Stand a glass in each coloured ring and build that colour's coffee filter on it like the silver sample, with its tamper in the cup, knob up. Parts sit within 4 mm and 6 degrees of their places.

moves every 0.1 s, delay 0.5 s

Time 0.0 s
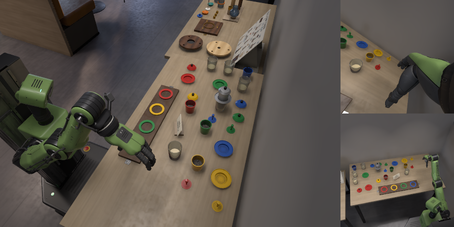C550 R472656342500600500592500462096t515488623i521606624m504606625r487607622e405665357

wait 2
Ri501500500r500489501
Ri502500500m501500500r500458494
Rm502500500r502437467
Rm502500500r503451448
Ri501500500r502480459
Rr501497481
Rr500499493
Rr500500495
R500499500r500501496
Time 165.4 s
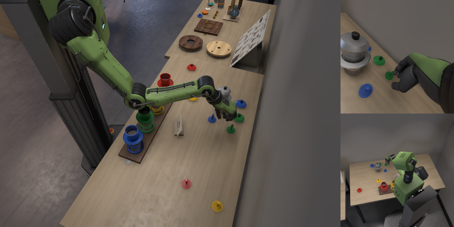C550 R562699414500600500599500487020t515530624i524565626m507565625r490540566e465663414

hold
hold
hold
R500507500500499500500
R500513500
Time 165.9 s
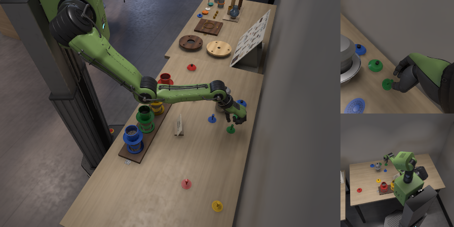C550 R574704413500600500599500487020t515530624i524565626m507565625r490540566e476655414

R499514500
R499513500t500503500i500495500m500496500
R500511500t500504500i500494500m500495500
R500507500i500494500m500495500
R500503500t500503501i500494500m500495500
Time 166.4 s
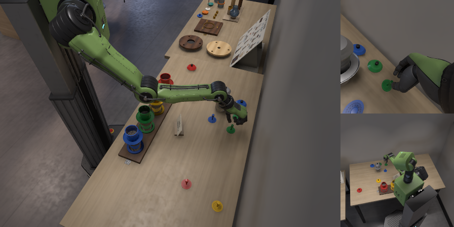C550 R574705413500600500599500487020t515530624i524565626m507565625r490540566e476655414

Rt500503501i500494500m500495500
Rt500504500i500493500m500494500
Rt500502499i500496499m500494499
Rt500506498i499497498m499498498
Rt500511497i498496498m499498498r500500497
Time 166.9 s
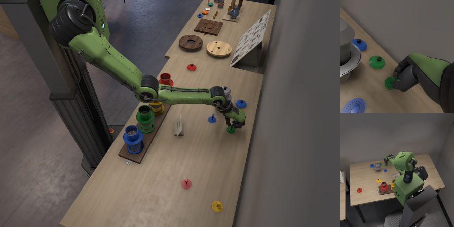C550 R574711413500600500599500487012t515533624i524559626m507560625r490540566e477655414

Rt501513496i499499498
Rt502509498i500501499r500500497
R500498500r500500497
R499490500t502506498i499497498m500496498r500500497
R497480501r500501498
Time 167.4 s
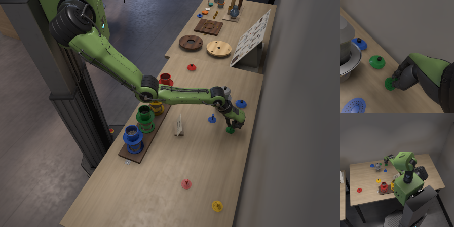C550 R574712413500600500599500487005t515533625i524551626m507554625r490540566e477655414

R488473502
R478470504t500506499i499496499r500501499
R465475507500499500500r500501498
R456480509t500507498i499495499
R452484510500498501500t500508497m500496498r500501498
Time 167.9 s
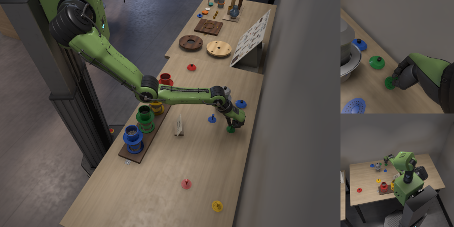C550 R574710413500600500599500487004t515537624i524555626m506556626r490540561e476655414

R455486510500498501500i499495498
R465489509
R476493506500499501500
R488497503500499501500
R496499502
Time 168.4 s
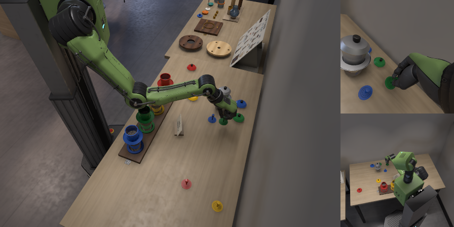C550 R560696415501600500599499488004t515536625i524554626m506556625r490542558e464664414

hold
hold
B499500500
B491500497
B477500491
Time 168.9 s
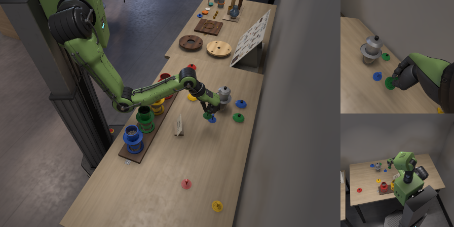C550 R543691418500600500600500491004t515536624i524554625m506556625r490543557e451670415

B462501484
B451501479
B445501478
R499499499 B445501479
R501501500 B451501480
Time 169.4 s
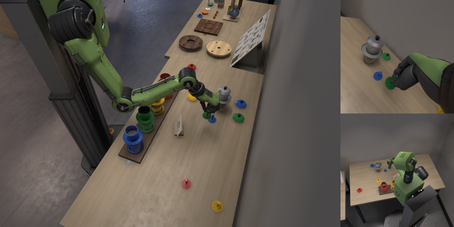C550 R542691418500600500600500491004t515536624i524554625m506556625r490543557e450670415

B462501485
B478500492
hold
hold
hold
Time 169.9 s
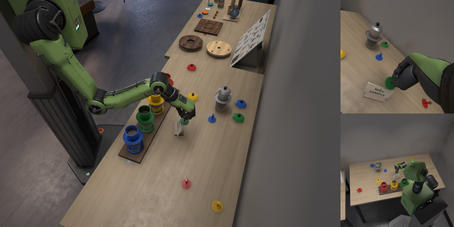C550 R513691409500600500599500484004t515536624i524554625m506556625r490543557e421670412

hold
hold
hold
hold
hold
